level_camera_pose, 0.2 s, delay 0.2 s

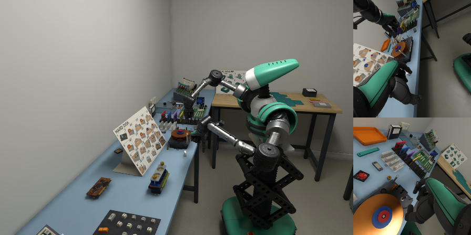R 54 621 1477, -1 100 -1, 3 1 100, 20, tips 16 22 106, 17 72 108, 6 43 73, -10 40 64, -22 40 57. L 126 643 1156, 1 100 -1, 25 -1 -97, 47, tips 15 -4 125, 15 -89 126, 6 -43 74, -10 -40 66, -22 -39 59. Base. Camera 762, -1 37 93, 100 2 0
R514655619499600499503501600020t500500500i500500500m500500500r500500500l500500500 L531661539501600499525499403047t500500500i500500500m500500500r500500500l500500500 B500500500

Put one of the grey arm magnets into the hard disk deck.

R527647635499600499444501583020r500500501l501500502 L529666544501600500517500401047
